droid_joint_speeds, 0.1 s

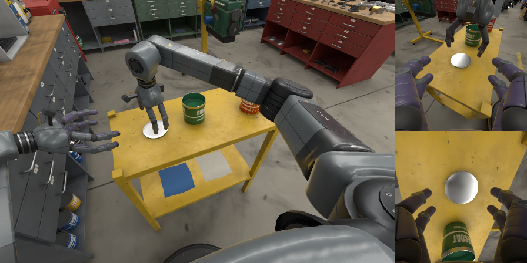R joints 73 32 -68 82 -111 92 -145, 681 -58 951, 16 4 -99, 97 17 16, 126, tips 23 -73 176, 22 72 176, -22 72 176, -22 -72 176. L joints 9 21 7 106 -102 82 -145, 620 121 1011, 38 -82 -42, -91 -42 0, 132, tips 22 76 176, 22 -76 176, -22 -76 176, -22 76 176. Torso joints 620. Camera 123 -30 1440, 62 -26 -74, -38 -92 0

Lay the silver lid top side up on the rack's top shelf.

[-0.06, 0.52, 0.10, 0.94, -0.19, -0.31, 0.39, 0.17, 0.000, 0.000, 0.000, 0.000, 0.000, 0.000, 0.000, 0.000, 0.000, 0.000, 0.000, 0.000, 0.00, 0.00, 0.00, 0.00, 0.00, 0.00, 0.00, 0.12, 0.000, 0.000, 0.000, 0.000, 0.000, 0.000, 0.000, 0.000, 0.000, 0.000, 0.000, 0.000, 0.000]
